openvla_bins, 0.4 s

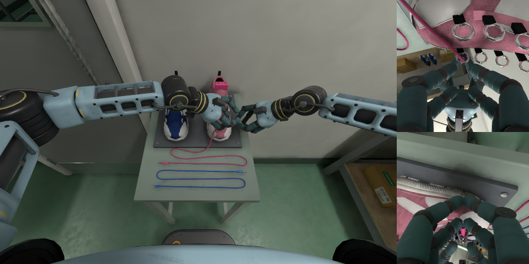R 156 -35 603, -57 21 80, 0 97 -25, 0, tips 19 -6 131, 19 7 130, -19 8 131, -19 -8 132. L 109 -51 553, 74 20 64, 0 -95 30, 15, tips 19 15 131, 19 -16 131, -19 -15 131, -19 15 131. Base. Head 0 55. Camera 1372, 0 -56 -83

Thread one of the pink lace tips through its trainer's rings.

139 120 113 158 170 112 0 128 128 128 128 129 128 128 128 128 128 128 128 128 124 123 116 115 133 33 128 128 128 128 128 128 128 128 128 128 128 128 128 128 128 128 128
